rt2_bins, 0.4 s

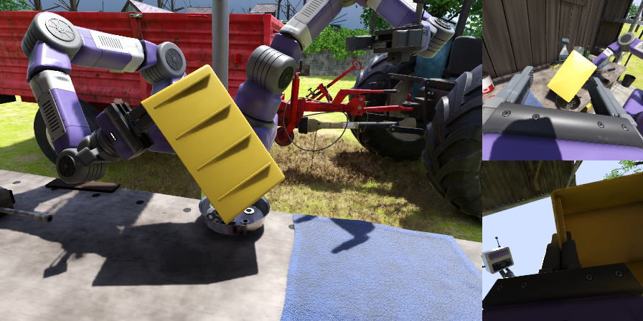R 442 40 257, -9 78 61, 11 62 -78, 7. L 240 403 370, 72 -69 -7, -70 -71 -9, 94. Camera 910 291 355, -91 -20 -37, -23 97 3

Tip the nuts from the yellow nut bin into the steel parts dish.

0 136 119 122 139 138 129 255 128 128 128 128 128 128 0
